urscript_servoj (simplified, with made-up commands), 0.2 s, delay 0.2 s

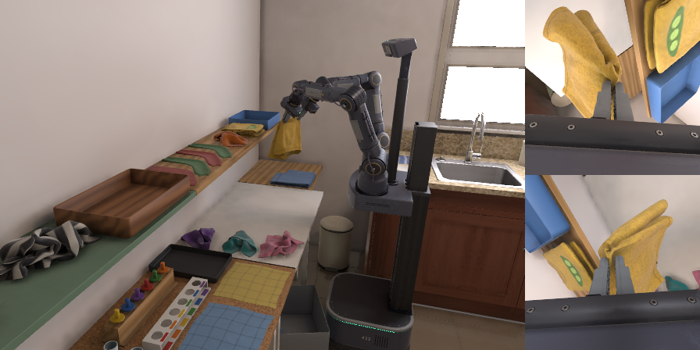R joints -43 16 -2 90 -44 66 -19, 489 -61 1275, 57 -8 -81, -75 35 -56, 7. L joints -2 21 31 80 -22 58 -86, 538 47 1276, 43 -39 -81, 74 -36 56, 4. Torso joints 592. Base. Camera 70 2009 1670, 27 -90 -33, -96 -29 1
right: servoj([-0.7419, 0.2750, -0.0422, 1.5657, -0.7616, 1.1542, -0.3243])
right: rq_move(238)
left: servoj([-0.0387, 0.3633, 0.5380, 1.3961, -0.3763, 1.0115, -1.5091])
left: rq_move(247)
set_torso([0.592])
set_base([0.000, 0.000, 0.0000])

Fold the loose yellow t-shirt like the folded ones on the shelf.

right: servoj([-0.7151, 0.2052, -0.0260, 1.5343, -0.8454, 1.0354, -0.5388])
right: rq_move(242)
left: servoj([-0.1421, 0.2556, 0.4812, 1.4472, -0.5253, 0.8628, -1.2404])
left: rq_move(255)
set_base([0.000, 0.000, 0.0001])
